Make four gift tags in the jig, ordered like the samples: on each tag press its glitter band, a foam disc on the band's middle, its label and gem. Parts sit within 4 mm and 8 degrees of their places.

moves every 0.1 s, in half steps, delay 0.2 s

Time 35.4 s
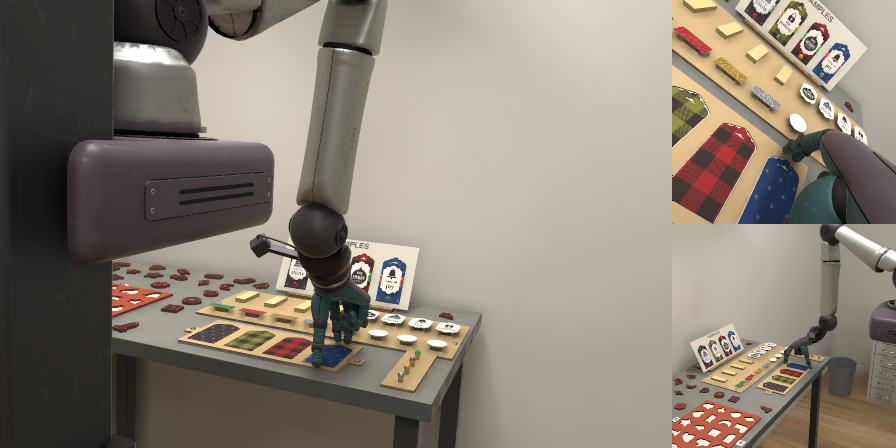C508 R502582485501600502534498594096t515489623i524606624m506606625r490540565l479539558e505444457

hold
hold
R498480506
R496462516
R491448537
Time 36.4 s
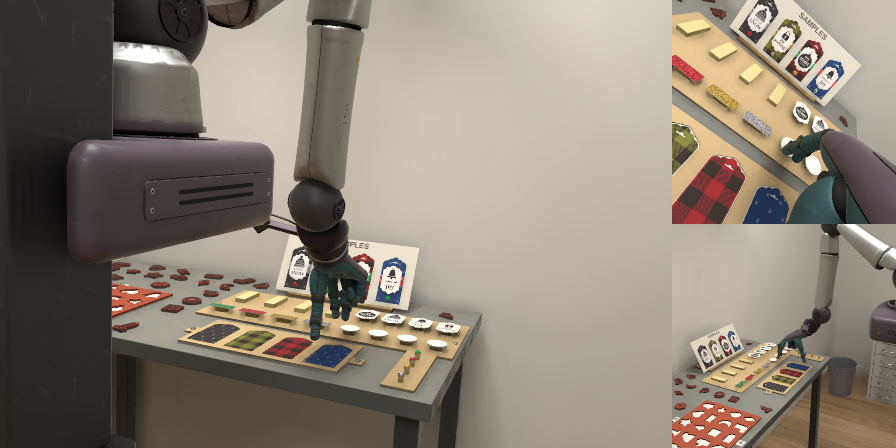C508 R500574492501600501534498594096t515489623i524605625m506605625r490540566l479539559e499436456

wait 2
Rm500499500
Ri497500500m499485500
Ri494501500m498457486
Rt500499500i492501499m499444462
Rm501459454
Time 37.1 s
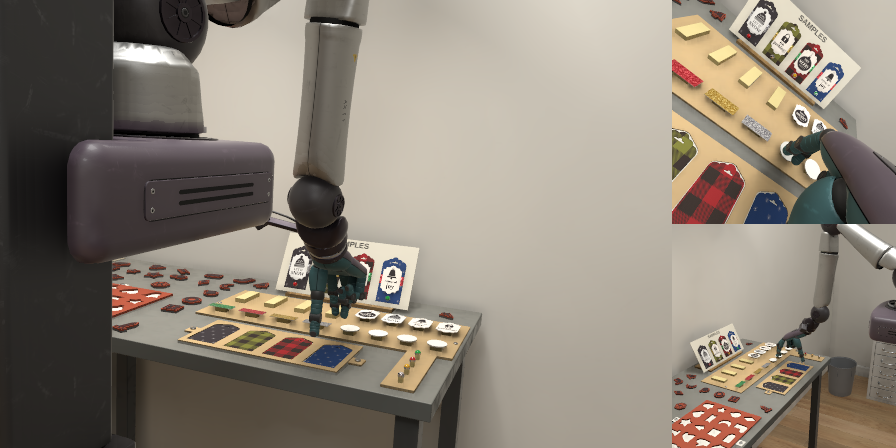C508 R500573493501600502534498594096t515489623i522605625m506595625r490540566l479539559e498435456

Rm501482468
hold
Rm501498493
hold
hold
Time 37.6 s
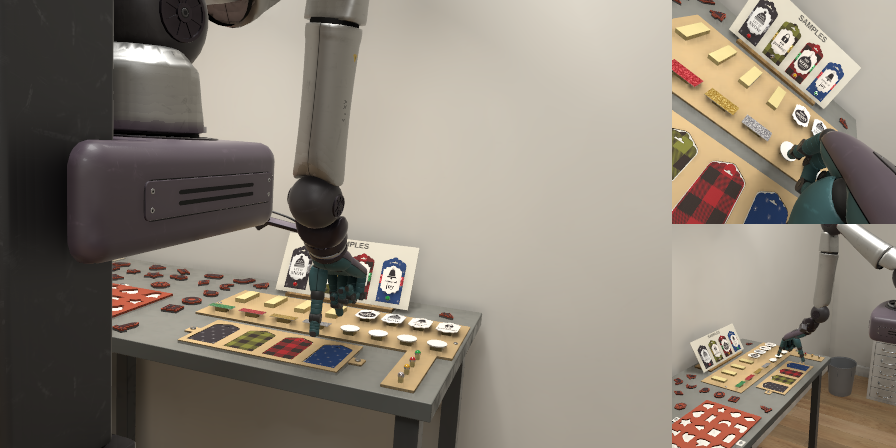C508 R500574493501600502534498594072t515488623i515604624m506544579r490540566l479539559e498435456

Rm500500499
Rt500505501i500498501
R499500502t500516501i500488501
R498500506t500516500
R497502512t500513495i500488496
R496504520t500510489i500489488
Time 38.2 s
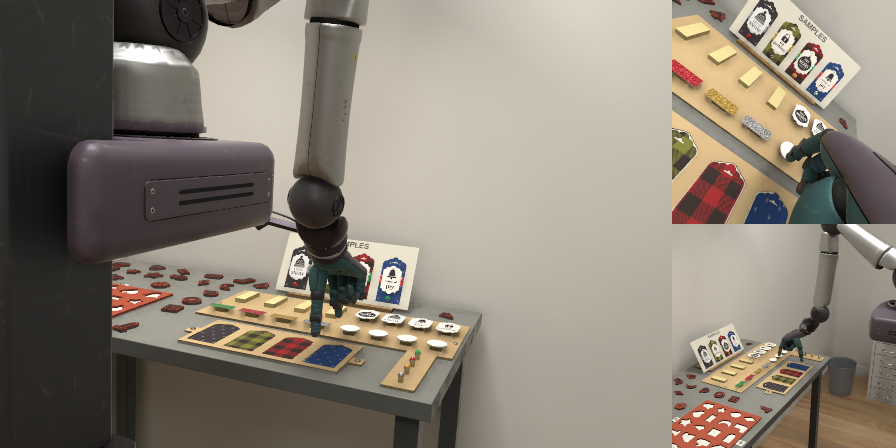C508 R500574493501600502534498594057t515498624i515596626m506543574r490540566l479539559e498435456

R495504524t501511484i501487483
R493506527t501510487i501489487
R495506528t501513492i501490493
R495508528t501510497i501490498
R495508528t501510499i501494499
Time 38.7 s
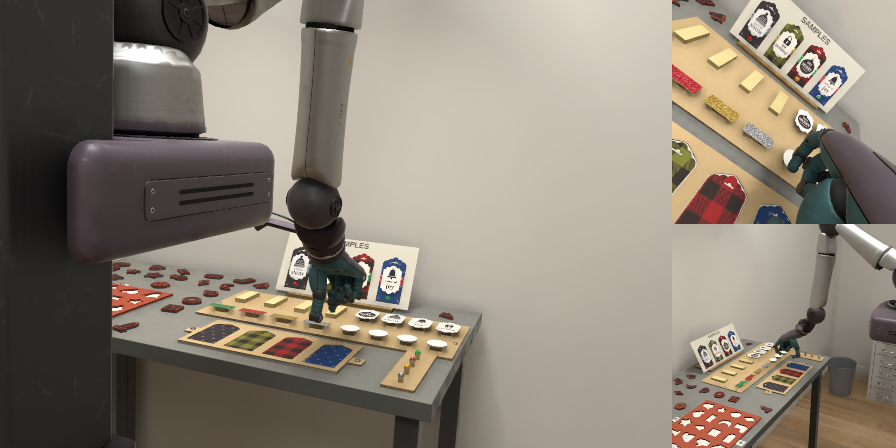C508 R499575498501600502534498594029t516517608i516576609m506543574r490540566l479539559e497436458

R495508528i501495500
R493506527t499498500i500498500
R495506528t499493500i500499500
R495508528t501500500i500498500
R495508528499502502500t501503500
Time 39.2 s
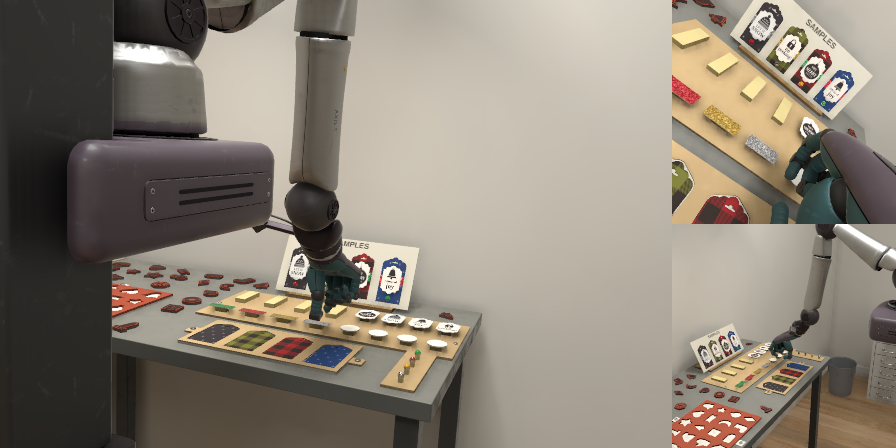C508 R498576503501600501534498594015t517526606i517567608m506543574r490540566l479539559e494438461

R495508528
R495508528t500502499i501497499
R495508528500500500500t500508497i501491496m500500498r500501498l500500498
R495508528t499500500i500499500m500501500r500501500l500500501
R496510526t500500501i499503502r500500501l500500501
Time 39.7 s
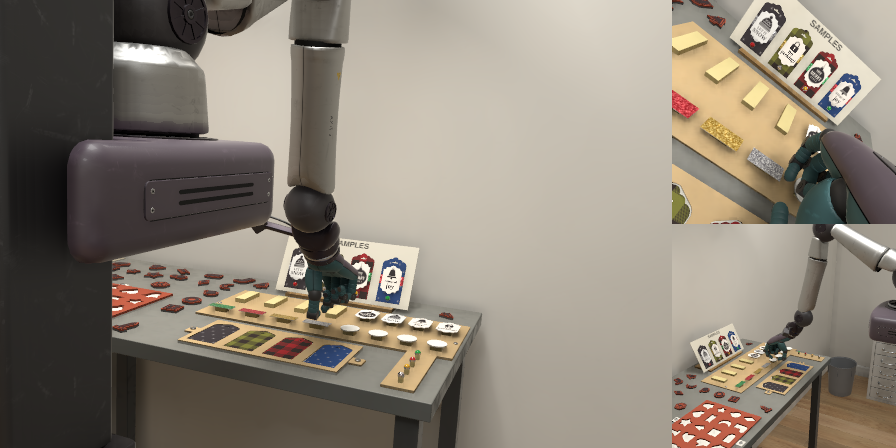C508 R497578509500600501535499594012t517527606i518564607m506543574r490540566l479539559e492440463

R496510526i499505502m500500501
R494512526
R494512526i500501500
R495510522
R497508518500502500500
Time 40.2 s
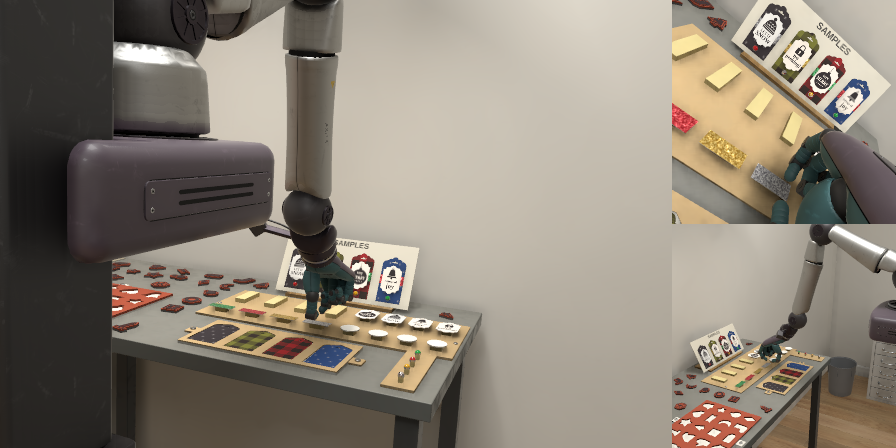C508 R496580515500600501535499594011t517529606i517565608m506543574r490540566l478539560e489443466

R498506510
R500502506
R499500502500500500500
R501498498
hold
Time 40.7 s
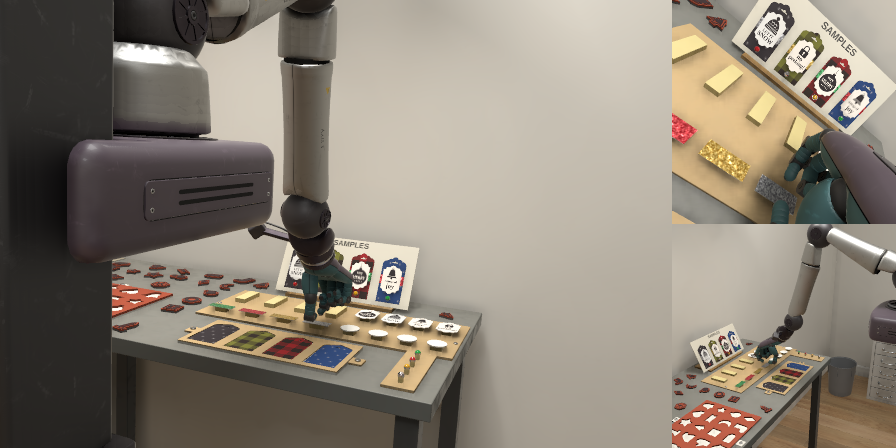C508 R495582518500600501535499594011t517529606i518566608m506543574r490540566l478539560e487446467

hold
R501506498
R503514499
R503518499
R503516499498500499500
R501510498
hold
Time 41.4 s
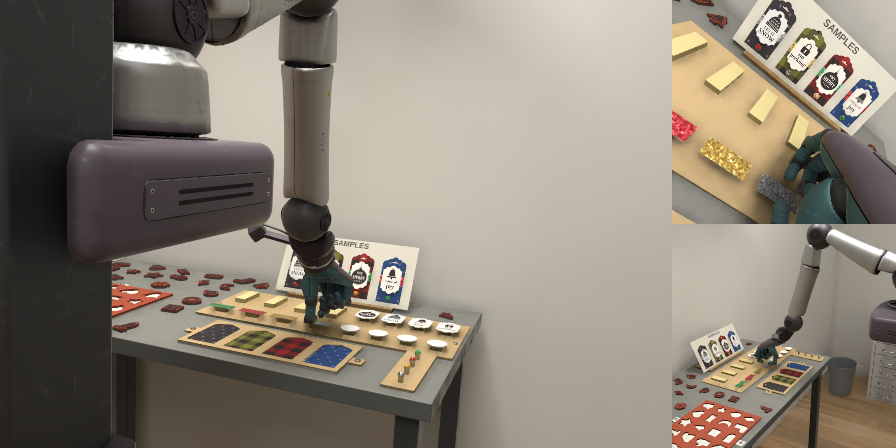C508 R496584518500600500535500594011t517529606i518566608m506543574r490540566l478539560e487447468

hold
R501500498
Rt500504500i500496500
Rt500503499i500498499r500500499l500500499
Rt500503500i500496500r499500500l501500500
